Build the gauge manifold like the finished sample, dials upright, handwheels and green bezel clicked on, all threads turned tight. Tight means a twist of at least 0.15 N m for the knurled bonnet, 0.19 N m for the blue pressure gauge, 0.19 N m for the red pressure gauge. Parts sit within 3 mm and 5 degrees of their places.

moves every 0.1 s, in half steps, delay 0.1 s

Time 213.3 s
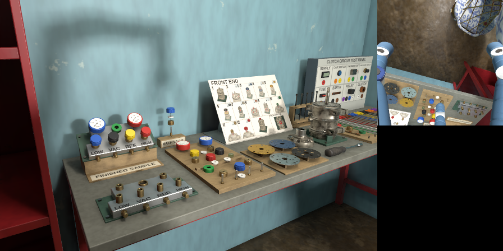C517 R621521371500600500405500470142t500418647i571541647m429541647e587456297

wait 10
B502500500
B506500500
B512500500
B518500500
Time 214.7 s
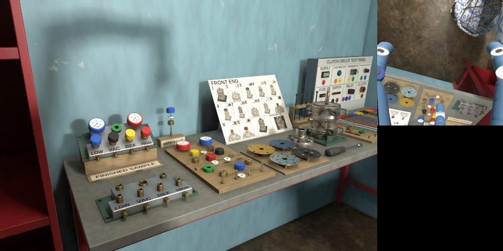C517 R620521372500600501405500470142t500418647i571541647m429541647e586456298

B523500500
B528500500
B533500500
B538500500
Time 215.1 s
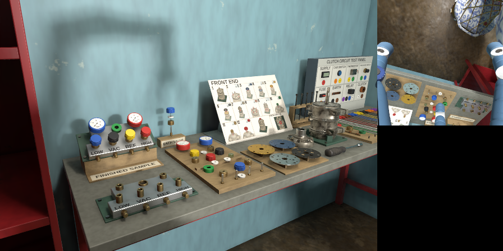C517 R617521382500600501405500470142t500418647i571541647m429541647e583456307

B541500500
B544500500
B545500500
B547500499
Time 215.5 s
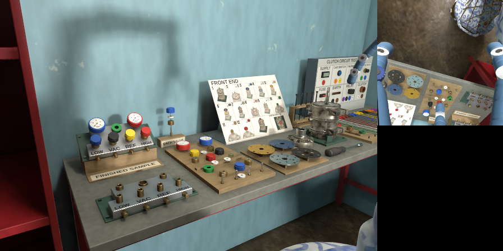C517 R611521400500600501405500470142t500418647i571541647m429541647e578456324

B548500499
B548500500
B546500500
B545500500
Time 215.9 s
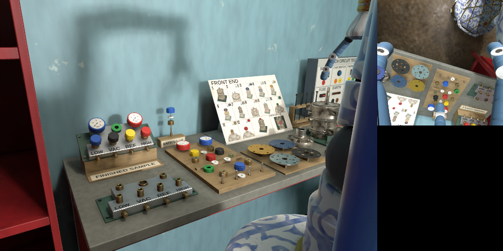C517 R605521420500600500405500470142t500418647i571541647m429541647e572456344

B543500500
B540500500
B536500500
B531500500
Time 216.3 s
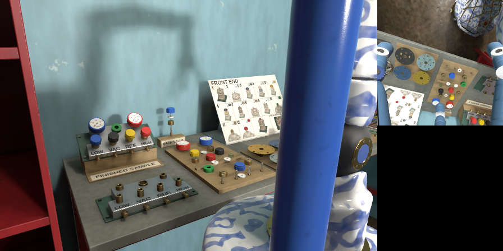C517 R599522437500600500405500470142t500418647i571541647m429541647e566456362

B527500500
B522500500
B517500500
B511500500
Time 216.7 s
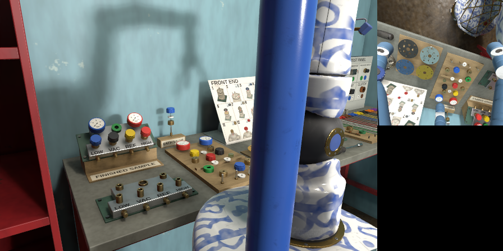C517 R596521448500600500405500470142t500418647i571541647m429541647e562456373

hold
hold
hold
hold
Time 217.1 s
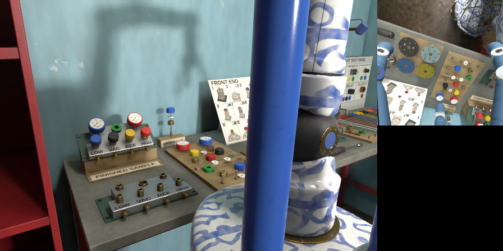C517 R596521449500600500405500470142t500418647i571541647m429541647e562456376

hold
hold
R488502497t500502500i498499500m502499500
R474508497t500508500i493496500m507496500
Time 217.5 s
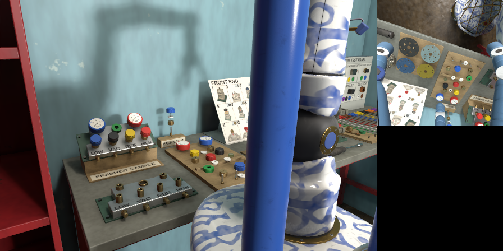C517 R595521449500600500405500470142t500418647i571541647m429541647e562456376

R458522493t500512500i490494500m510494500
R446534492t500511500i491495500m509495500
R441542490t500508500i491495500m509495500
R442544491t500506500i491495500m509495500
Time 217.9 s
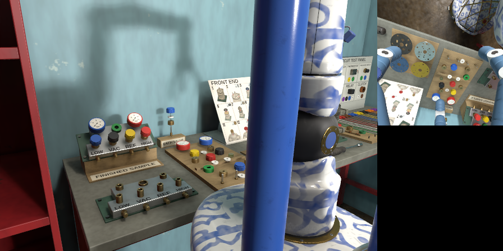C517 R586527448500600500405500470122t500431647i560535647m440535647e557455373

R444546491t500505500i491495500m509495500
R444546491t500505500i491495500m509495500
R445546489t500507500i491495500m509495500
R444546491t500508500i491494500m509494500
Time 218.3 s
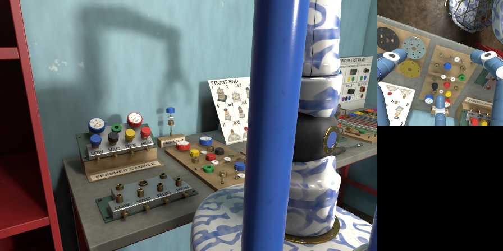C517 R574538446500600500405500470101t500438647i549528647m451528647e551454371

R446548492t500508500i491494500m509494500
R446550492t500508500i490494500m510494500
R446550492t500508500i490494500m510494500
R449548490t500508500i489494500m511494500
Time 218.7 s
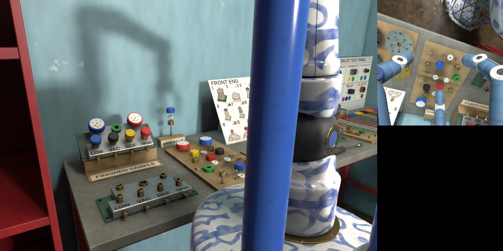C517 R562548444500600500405500470077t500448647i538522647m462522647e549454370

R446550492t500510500i489494500m511494500
R446552492t500512499i488494499m512494499
R448550492t500512499i488494499m512494499
R450550493t500513500i489494500m511494500
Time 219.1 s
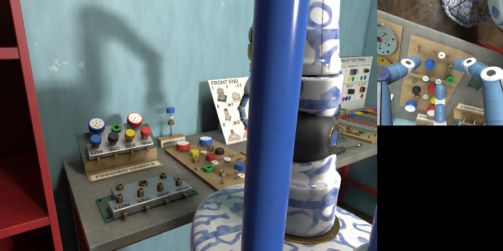C517 R550560442501600500405501470048t500461647i525514647m475514647e550455372

R450552493t500512500i496497500m504497500
R449554490t500512500i496497500m504497500
R451552491t500509500i499499500m501499500e531510546
R450554493t500508496i486492493m514492493
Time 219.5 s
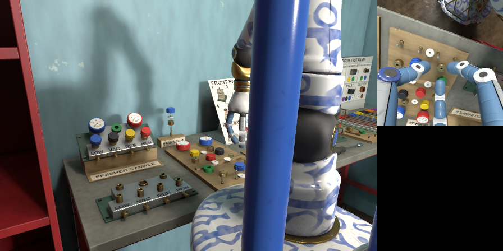C517 R539572440501600500405501470027t500476647i517510647m483510647e555456379

R452554493t500501500i498499500m502499500
R453556491t500503499i497498498m504498498
R458548493t500514494i485492491m515492491
R467540493t500499501i503502502m497502502
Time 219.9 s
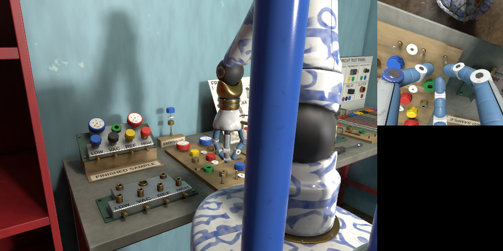C517 R529583438500600500405500470014t500482645i511506644m489506644e559459392

R483524495t500499501i501501501m499501501
Rt500494505i508506505m491506505
Rt500499502
hold
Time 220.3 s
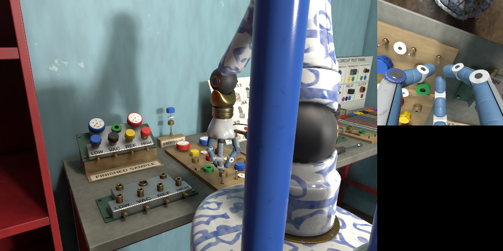C517 R526588437500600500405500470014t500483646i512507645m488507645e558462398

hold
hold
R499498502i501500500
hold
hold
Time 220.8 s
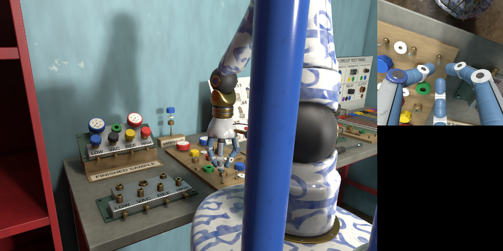C517 R526587438500600500405500470019t500483647i515509647m485509647e558462398

hold
R504524499
R509546498498498501500
R507544498
R502530499500500500500
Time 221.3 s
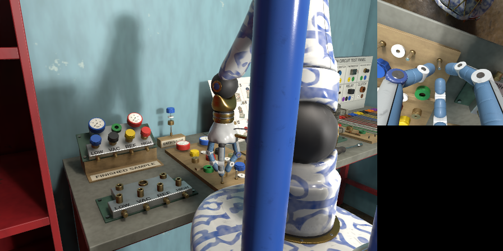C517 R527592437500600500405500470019t500483647i515509647m485509647e559464403

R501514498
hold
hold
hold
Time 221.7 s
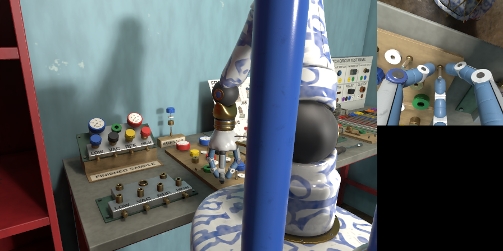C517 R527596437500600499405499470019t500483647i515509647m485509647e558466406

Rt500503500i497498500m503498500
Rt500505500i495497500m505497500
Rt500505500
Rt500505500i495497500m505497500
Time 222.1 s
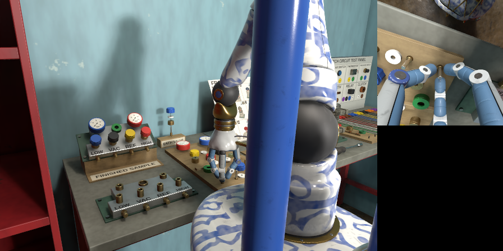C517 R527596437500600500405500470012t500486647i512507647m488507647e558466406

Rt500505500i495497500m505497500
Rt500505500i495497500m505497500
Rt500506500i495497500
Rt500505497i493496496m507496496
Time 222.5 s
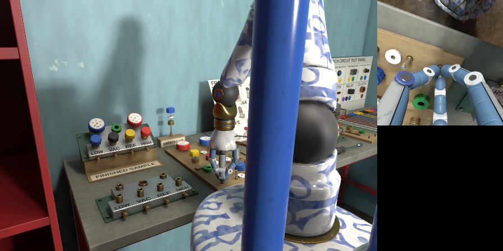C517 R527596437500600500405500470003t500491648i508505648m491505648e558466406

Rt500509494i487493491m513492491
Rt500513491i483490486m518489486
R500498500i483491488m517491488
R500488500t500512493i484491489
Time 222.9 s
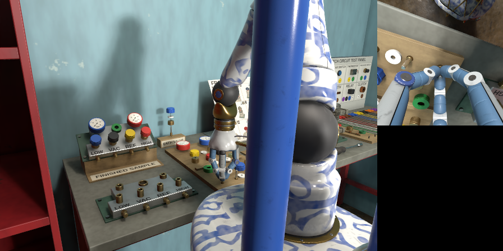C517 R527596437500600500405500470000t500492646i507504646m493504647e558466406

R498476499
R487462494
R472454490
R444458479
